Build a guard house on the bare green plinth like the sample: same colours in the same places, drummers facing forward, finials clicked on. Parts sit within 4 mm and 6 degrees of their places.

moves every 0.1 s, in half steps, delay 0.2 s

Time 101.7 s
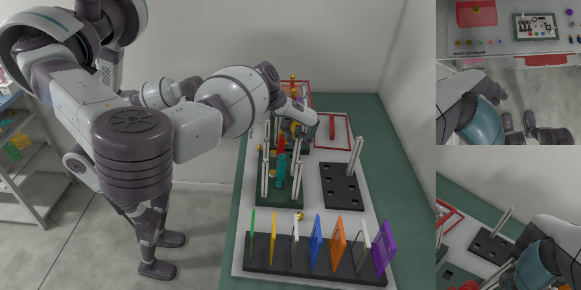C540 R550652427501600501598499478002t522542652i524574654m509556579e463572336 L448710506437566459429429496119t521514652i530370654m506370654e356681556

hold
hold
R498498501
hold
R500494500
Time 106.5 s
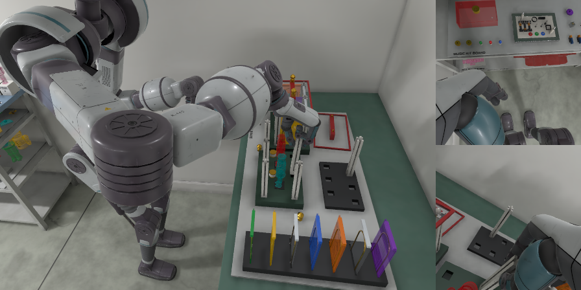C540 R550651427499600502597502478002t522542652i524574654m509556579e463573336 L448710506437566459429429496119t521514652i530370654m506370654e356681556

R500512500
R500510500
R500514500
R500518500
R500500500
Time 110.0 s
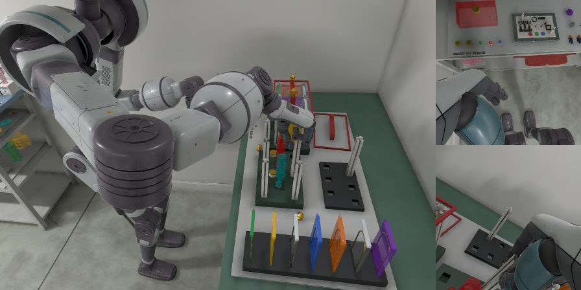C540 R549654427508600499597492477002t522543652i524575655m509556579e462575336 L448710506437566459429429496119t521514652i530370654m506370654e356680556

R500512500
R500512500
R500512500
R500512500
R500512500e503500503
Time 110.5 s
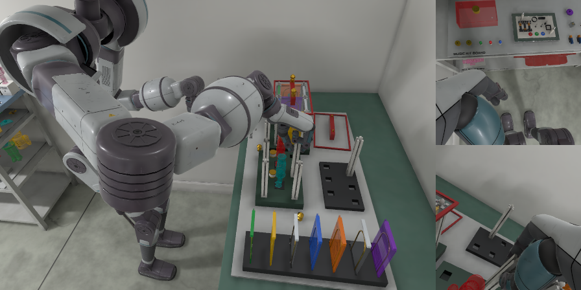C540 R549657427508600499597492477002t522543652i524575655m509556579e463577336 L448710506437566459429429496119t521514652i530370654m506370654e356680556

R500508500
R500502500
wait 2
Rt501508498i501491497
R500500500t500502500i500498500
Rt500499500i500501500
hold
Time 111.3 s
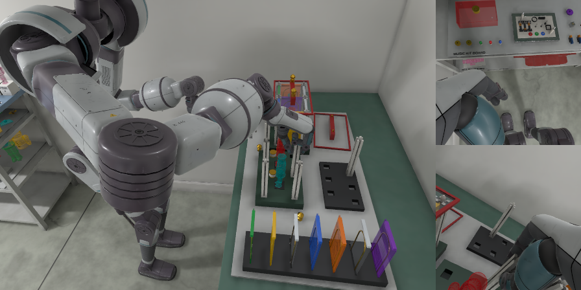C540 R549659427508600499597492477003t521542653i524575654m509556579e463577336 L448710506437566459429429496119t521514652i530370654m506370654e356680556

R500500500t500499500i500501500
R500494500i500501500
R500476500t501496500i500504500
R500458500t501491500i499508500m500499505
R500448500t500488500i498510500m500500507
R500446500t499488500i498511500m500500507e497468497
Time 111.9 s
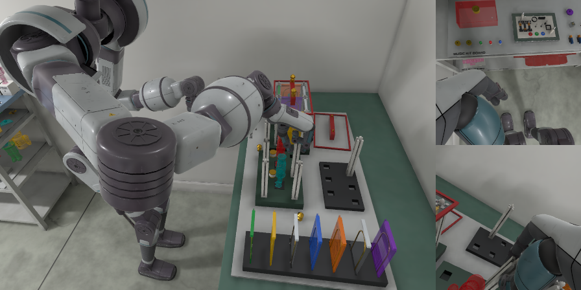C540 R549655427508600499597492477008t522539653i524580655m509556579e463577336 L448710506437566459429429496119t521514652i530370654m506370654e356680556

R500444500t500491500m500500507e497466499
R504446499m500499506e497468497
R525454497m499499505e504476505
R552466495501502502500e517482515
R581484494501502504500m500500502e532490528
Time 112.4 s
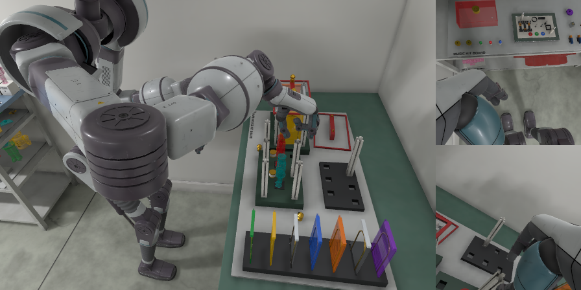C540 R550641427508600499597492477028t521524653i522592655m509554590e461569335 L448710506437566458429429496119t521514652i530370654m506370654e356680556

R605502494500502504500e545498539
R615504492500502504500e550502545
R617500492e549502550
R612504491501502502500e548506552
R606506491e547508555
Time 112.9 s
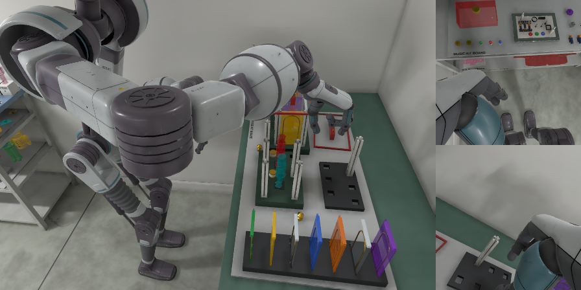C540 R574639426504600499597496475029t522524653i522592655m509554593e470567343 L448710506437566459429429496119t521514652i530370654m506370654e356681556

R583516494500502500500
R556524496
R526520496499500498500
hold
hold
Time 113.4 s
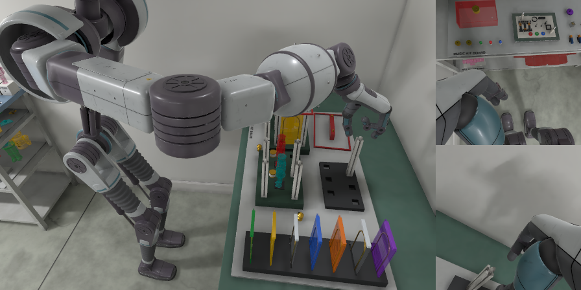C540 R596642424501600500597499474029t522524653i522592655m509554593e481569356 L448710506437566459429429496119t521514652i530370654m506370654e356680556

hold
hold
hold
R506510515t500501500i500498500
R508520527t500505500i501494500
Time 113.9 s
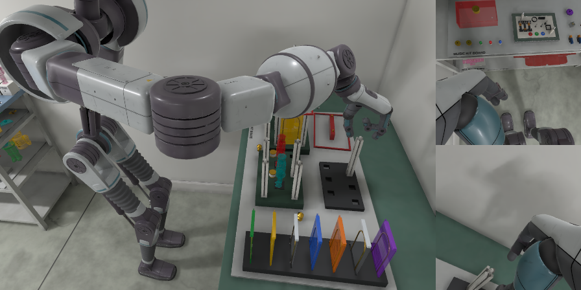C540 R596642424502600499597498474029t522524653i522592655m509554593e482570356 L448710506437566459429429496119t521514652i530370654m506370654e356680556

R508534527
R506540515i501494500e512516515
R502546506t499503500i500495500e508516510
R500542500i500495500
R500524500t500503500i500495500
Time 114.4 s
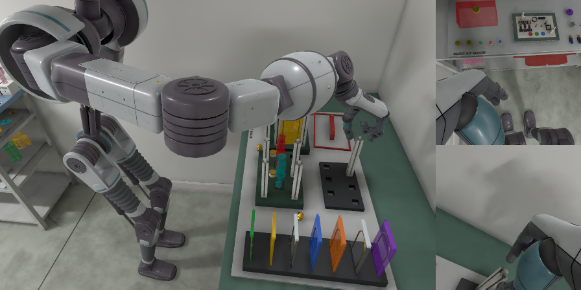C540 R597650429502600499597498474021t522528653i523586655m509554593e484573360 L448710506437566459429429496119t521514652i530370654m506370654e356680556

Rt500504500i500495500
Ri500495500
Rt500504500i501494500
Rt500504500i501494500
Rt500504500i501494500
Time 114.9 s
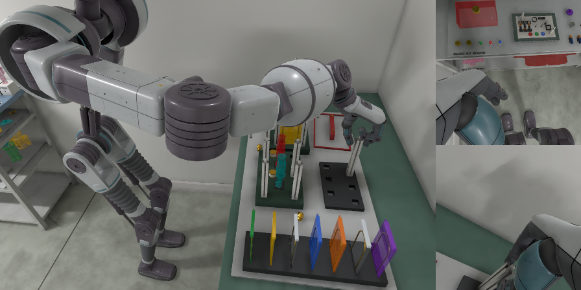C540 R597654429502600499597497474012t521533653i523578655m509554593e485576360 L448710506437566459429429496119t521514652i530370654m506370654e356680556

Rt500504500i501494500
Rt500504500i501494500
Rt500503499i500496498m500500499
R500500500t501509497i501491496m500500497
R500496500t501515495i502486494m500499496
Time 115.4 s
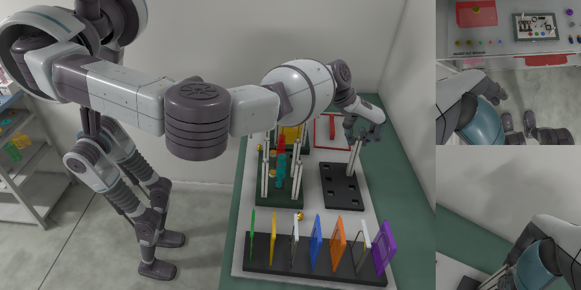C540 R597654429503600499597497474006t521536653i524571656m509554593e485576360 L448710506437566459429429496119t521514652i530370654m506370654e356680556

R500476500m500500496
R494458502m500500496
R469456514t502514497m500500496
R437468531i502486495m500500496e486476480
R413478542m500500496e483478479
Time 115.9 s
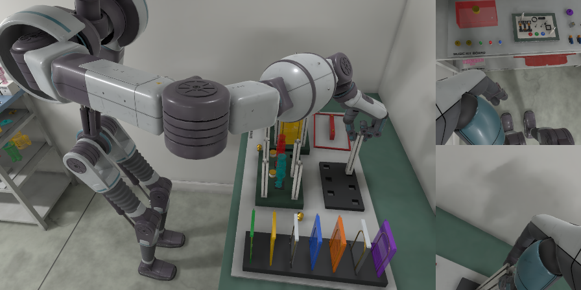C540 R596649429503600499597497474004t521538652i524570655m509554587e484574360 L448710506437566458429429496119t521514652i530370654m506370654e356680556

R403482550e484482480
R398486552m500500496e487486483
R398490552e491490486
R400488551e495490491
R405490547m500501498e497490497
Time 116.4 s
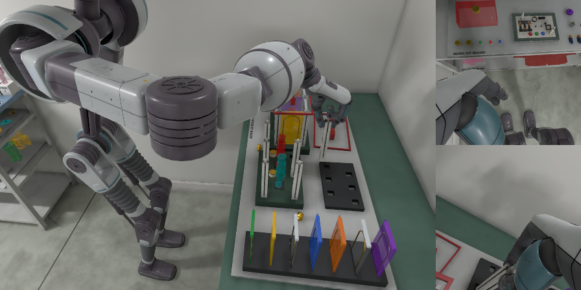C540 R573643441504600500597496474004t521538653i524570655m509554581e480569354 L448710506437565458429429496119t521514652i530370654m506370654e356680556

R426508537e501500502
R455522524e504508505
R481524512
hold
R500498500501500502500
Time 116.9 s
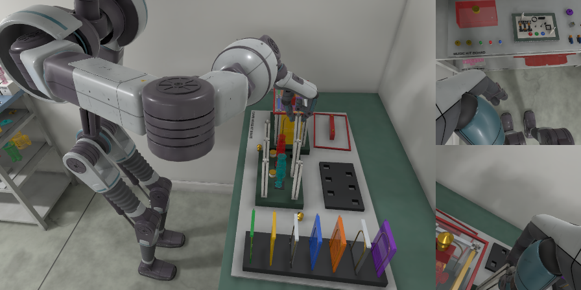C540 R554645450503600499597497474004t521538653i524570655m509555579e479569353 L448710506437566458429429496119t521514652i530370654m506370654e356680556

hold
hold
hold
hold
R500500500501500502500
R500500500
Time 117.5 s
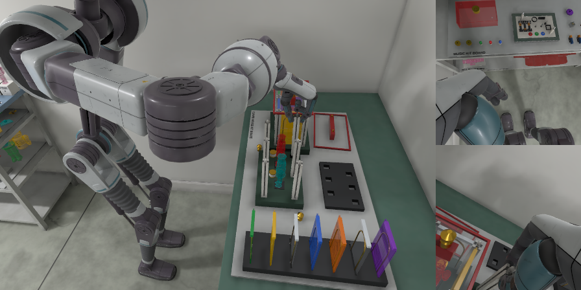C540 R554645450502600500597498474004t521538653i524570655m509555579e480569353 L448710506437566459429429496119t521514652i530370654m506370654e356680556

R500500500501500502500
R501502502501502502500
R501506502
R500510500
R499512498
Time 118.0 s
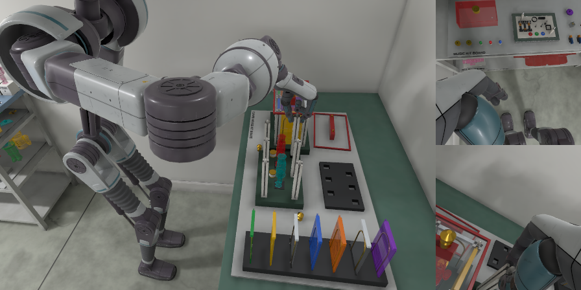C540 R554645450501600500597499474004t521538653i524570655m509555579e480569353 L448710506437566459429429496119t521514652i530370654m506370654e356680556

R500512500
R500512500
R500510500
R500510500
R500512500
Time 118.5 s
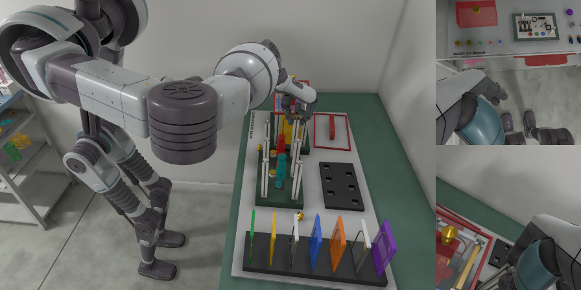C540 R554648451500600500596500474004t521538653i524570655m509555579e480571354 L448710506437566459429429496119t521514652i530370654m506370654e356680556

R500512500
R500512500
R500512500
R500512500
R500510500e501498502
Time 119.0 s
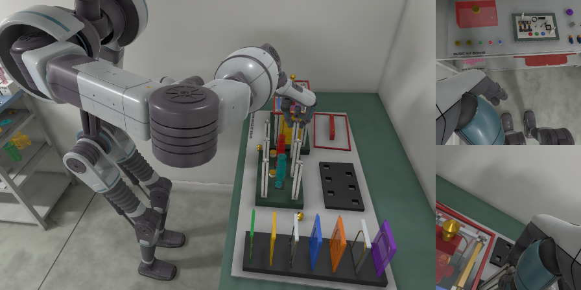C540 R554651451500600500596500473004t521538653i524570655m509555579e480573354 L448710506437566459429429496119t521514652i530370654m506370654e356680556

hold
hold
hold
hold
Rt502509497i502491497
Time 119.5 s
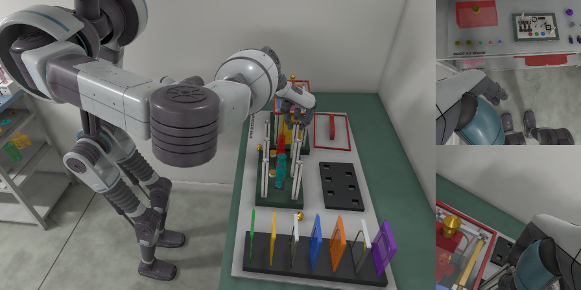C540 R554653451501600500596500473004t521538653i524570655m509555579e480573354 L448710506437566459429429496119t521514652i530370654m506370654e356680556

R500500500t500502499i500498499
Rt500499500i500501500
hold
Rt500499500
R500494500t500499500i500501500
R500478500t500496500i499504500
R500458500t500493500i498512499m500501504
R500448500t500491500i498514500m500499505
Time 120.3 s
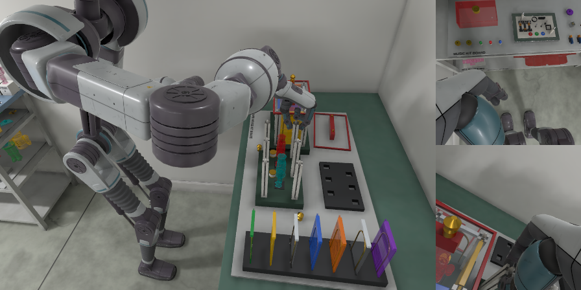C540 R554652451500600500596500473008t521535653i524573655m509555579e480573354 L448710506437566459429429496119t521514652i530370654m506370654e356680556

R500444500t500490500i498513500m500499510e497466497
R500446500t501492500i499509500e497464499
R500450500t500496500m500500507
R500470500m500500503
Rt500501500i500501500m500500503
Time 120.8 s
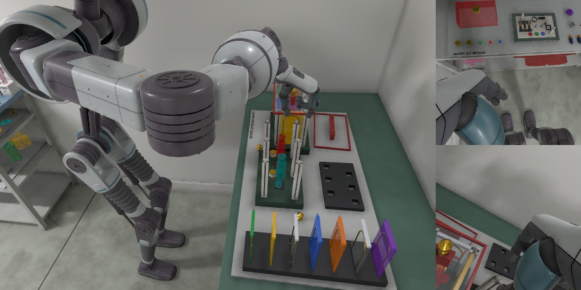C540 R554638451501600500596499473029t521523653i522590654m509554589e479566353 L448710506437566458429429496119t521514652i530370654m506370654e356680556

hold
R500500500
hold
Rt500497501i501506501m499500505
Rt500485502i503518502m498502524
Rt500474501i505529501m498527550
Rt501471499i509529498m499567553
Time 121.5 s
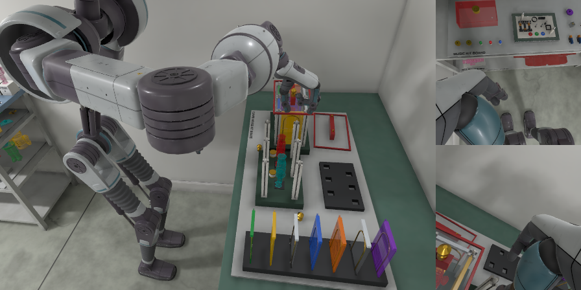C540 R554636451500600500596500473030t521523653i522593655m509554594e479564353 L448710506437566459429429496119t521514652i530370654m506370654e356680556

Rt500477497i508517497m502563533
Ri506507498m502545510
Rm502520500
hold
hold
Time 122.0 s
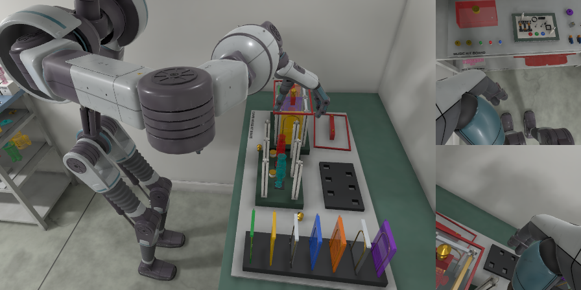C540 R554636450500600500596500473114t521488652i532625655m508620655e479564353 L448710506437566459429429496119t521514652i530370654m506370654e356680556

hold
hold
hold
R493492488t500505502i500501500m500499500
R487486471500498500500t500509502i500498500m500496500
R476490449t500511501i500494500m500492500
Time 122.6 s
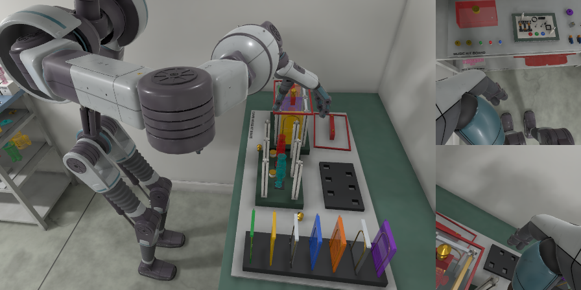C540 R554636450500600500596500474119t521486652i533626655m509630654e479564353 L448710506437566459429429496119t521514652i530370654m506370654e356680556

R467502431500498500500t500511500i500491500m500490500e448498443
R461510421t500508500i500490500m500489500e437500436
R460512419499498498500i500490499m500490500e429506433
R460514417i501490499m500490500e424508435
R459518415t500501498i501490500m500489500e420510436
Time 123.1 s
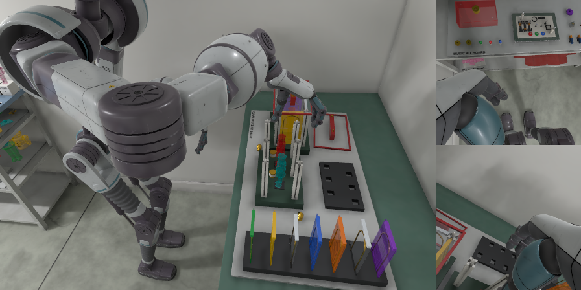C540 R546635434501600500597499475093t521502656i533615655m509617654e468564341 L448710505437566458429429496119t521514652i530370654m506370654e356680556

R461512414500498500500t500505499i500490500m500489500e415510440
R459514415t500508500i500489500m500489500e412512444
R459514415500498500500t500510500i500489500m500489500e409510447
R461514414t500511500i500490500m500489500e406510450
R459514415500498500500t500511500i500495500m500489500e404512456
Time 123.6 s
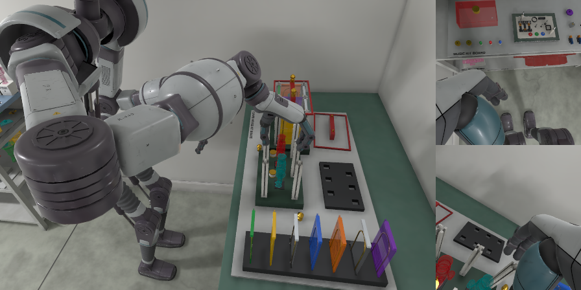C540 R535639412502600500597498477070t521508653i534598654m509600654e446567324 L448710506437566458429429496119t521514652i530370654m506370654e356680556

R459512415t500511500i500495500m500495500e401512461
R459516415499498498500t500510500m500497500e402512467
R461514414t500500499i500499500e399510470
R459514415t500504499i500496499m500496499e398512475
R460512417500498500500t500502500i500499500m500499500e398510479
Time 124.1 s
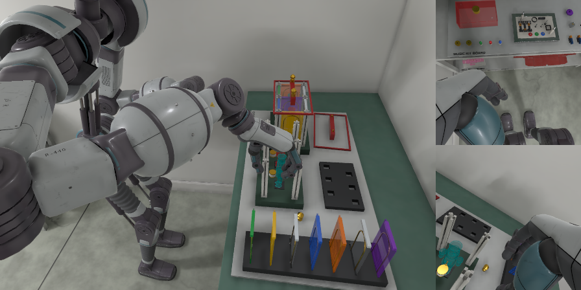C540 R524643389503600499598497479043t521525653i534588654m509588654e420569313 L448710506437566458429429496119t521514652i530370654m506370654e356680556

R460516417500498500500t500504500
R461514416t500501500
R461514421499498498500t500507499i499497499m500497499
R466516427t500502500i500500501m500501500
R474522444t500503500i500499500m500499500
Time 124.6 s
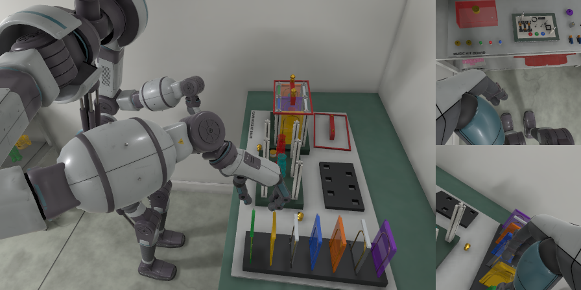C540 R514646367504600500598496480039t521527653i534587654m509587654e394573308 L448710506437566458429429496119t521514652i530370654m506370654e356680556

R484524463t500498501i500502501m500502501
R494516483i500501500
R498506494m500501500
hold
hold
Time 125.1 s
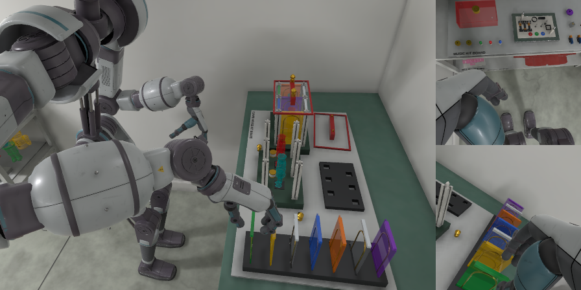C540 R509651356505600499598495481038t521529653i533587655m509587655e380574308 L448710506437566458429429496119t521514652i530370654m506370654e356680556

R502506510501500502500t500502500i500498500m500498500
R503512520501500504500t500506500i500494500m500495500
R504518522
R505520518499500503500t500505500i500494500m500495500
R502522512501500502500t500504500i500494500m500495500
R501522508501500502500t500504500i500494500m500495500
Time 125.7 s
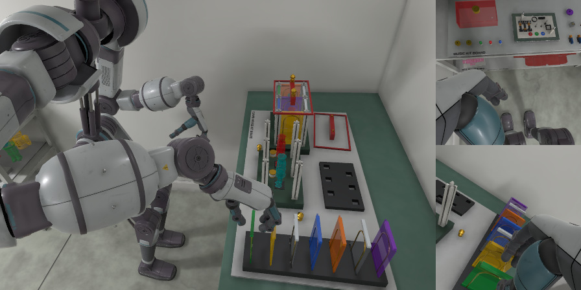C540 R509653360503600500598497481029t521533653i534582655m509583654e383575308 L448710506437566459429429496119t521514652i530370654m506370654e356680556

R500516504t500504500i500494500m500495500
Rt500505500i500494500m500495500
Rt500505500i500494500m500495500
Rt500505500i500494500m500495500
Rt500505500i500494500m500495500
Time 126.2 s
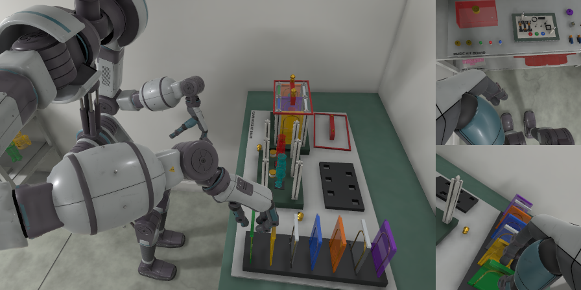C540 R509657362502600500598498481015t522539653i534573655m509575655e386575308 L448710506437566459429429496119t521514652i530370654m506370654e356680556

R500500500t500505500i500494500m500495500
Rt499500500i500499499m500495500
R500500500t500505498i499496498m500499499
R500496500t501512496i498494497m500497497
R500478500t502518494i498491497m499495496
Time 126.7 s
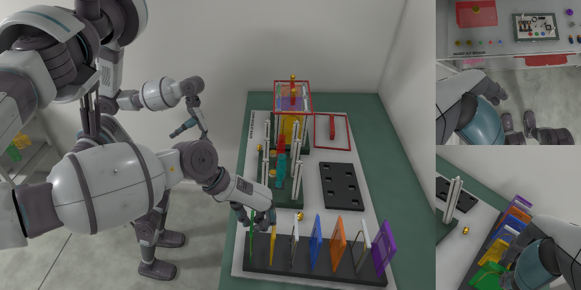C540 R509657362502600500598498481005t522543654i534567656m509569655e386575308 L448710506437566459429429496119t521514652i530370654m506370654e356680556

R501460502t502518494i498490497m499493497
R505446509
R514440520
R532438544e549480500
R548440565
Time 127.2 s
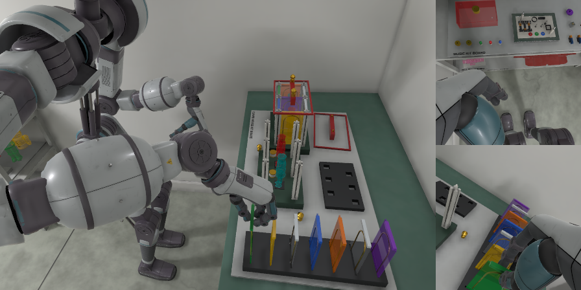C540 R510650362502600500598498481003t521544653i534567655m509569654e385574308 L448710506437566459429429496119t521514652i530370654m506370654e356680556

R557438577499500498500
R558440578
R555438577
R555438577e601466523
R553438578e599462529
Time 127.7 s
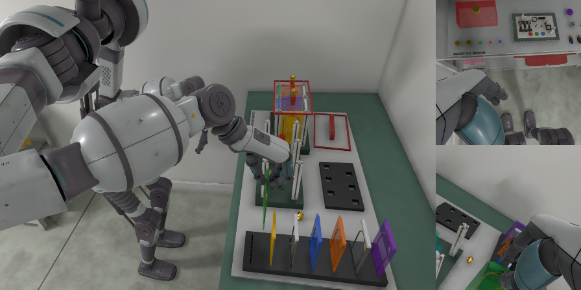C540 R522634378503600500598497481003t521544653i534566655m509569654e405569309 L448710506437566459429429496119t521514652i530370654m506370654e356680556

R555438577499500498500e597460536
R555440577
R555440577
R555440575499498498500
R551444572e578460547
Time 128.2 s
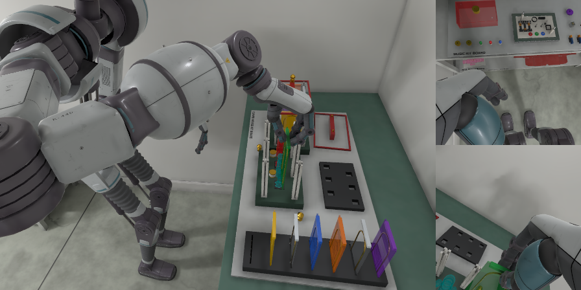C540 R536617399504600500598497480003t521544653i534566655m509569654e431559317 L448710506437566459429429496119t521514652i530370654m506370654e356680556

R539470556499500498500
R524498536
R512510515
hold
hold
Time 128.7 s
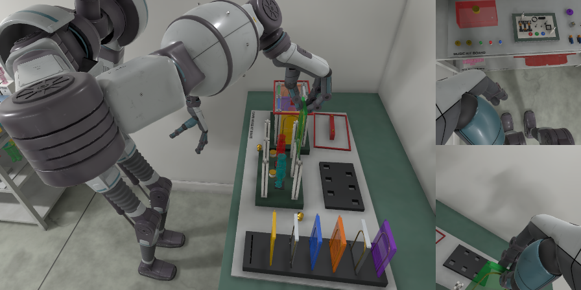C540 R548608415504600499598496481003t521544653i534566655m509569654e449553328 L448710506437566459429429496119t521514652i530370654m506370654e356680556

hold
hold
hold
hold
R500500500502502499500
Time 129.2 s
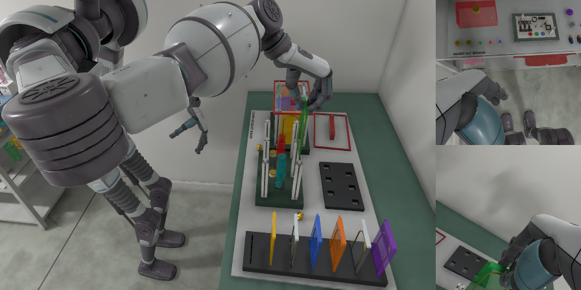C540 R548608415504600499598495481003t521544653i534566655m509569654e449553328 L448710506437566459429429496119t521514652i530370654m506370654e356680556

hold
R501500502501502497500
hold
R501500502502504499500
R501500502
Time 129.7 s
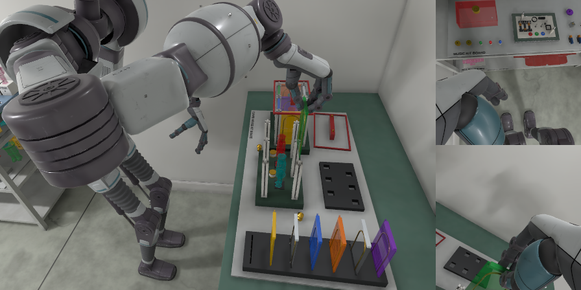C540 R549608416505600500598495480003t521544653i534566655m509569654e449553328 L448710506437566459429429496119t521514652i530370654m506370654e356680556

R501500502502502499500
R501502502499502498500
R500506500
R500512500500500500500
R500512500
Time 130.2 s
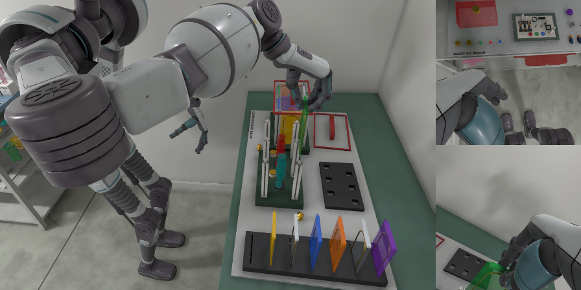C540 R549608416506600501597494477003t521544653i534566655m509569654e450553328 L448710506437566459429429496119t521514652i530370654m506370654e356680556

R500512500
R500510500
R500512500
R500512500
R500512500
